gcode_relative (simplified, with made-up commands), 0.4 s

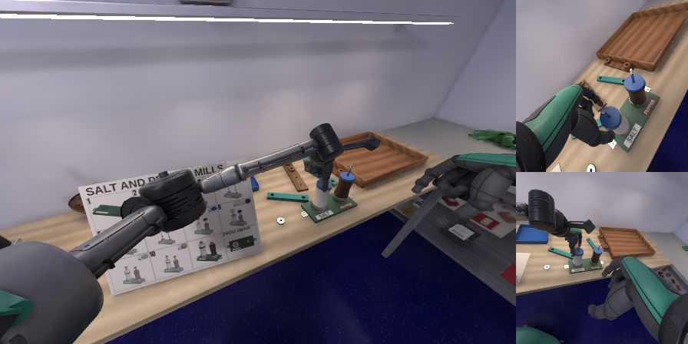R 398 -233 270, 0 33 -94, 100 -1 0, 44, tips 15 7 124, 15 87 125, 6 44 74, -10 40 66, -21 39 59. L 589 -84 140, 1 -18 -98, -99 -12 1, 36, tips 15 -11 125, 16 -81 126, 6 -44 66, -10 -42 58, -22 -41 52. Base. Camera 123 19 507, 77 19 -61, 22 -98 -2

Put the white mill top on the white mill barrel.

T1 G91 G1 X-0.2 Y0.2 Z-0.1 A0.0 B0.0 C-0.5 S43.6
T2 G91 G1 X-10.7 Y67.6 Z47.5 A-1.4 B0.0 C-4.0 S42.8
T2 M100 (thumb) -0.1 2.8 0.0
T2 M100 (index) 0.0 -4.7 0.0
T2 M100 (middle) 0.0 0.3 3.2
T2 M100 (ring) 0.2 1.4 4.4
T2 M100 (little) 0.2 1.1 4.4
